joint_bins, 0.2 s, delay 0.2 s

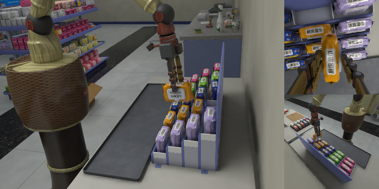R joints 18 32 27 72 2 41 -6, 708 -216 283, 12 -2 -99, -24 -97 -1, 44. Torso joints 406. Base. Camera 780 -1194 678, -20 89 -40, 98 17 -10

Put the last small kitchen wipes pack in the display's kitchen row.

124 133 123 119 128 131 199 79 128 128 128 128
